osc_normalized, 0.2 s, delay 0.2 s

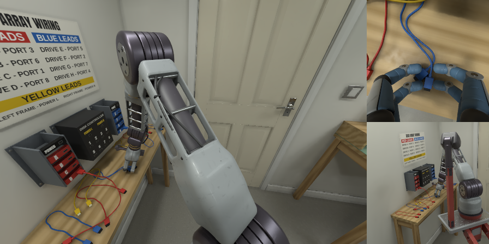R 843 38 830, 19 29 -94, 83 -56 -1, 20, tips 19 -18 131, 18 18 131, -18 18 131, -18 -17 130. Base. Camera 276 132 1414, 65 -56 -51, -65 -76 0

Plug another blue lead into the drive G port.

[0.000, 0.000, 0.000, 0.000, 0.000, 0.000, 0.83, 0.000, 0.000, 0.000, 0.000, 0.000, 0.000, 0.000, -0.001, 0.001, 0.000, 0.000, 0.000, 0.000, 0.000, 0.000]
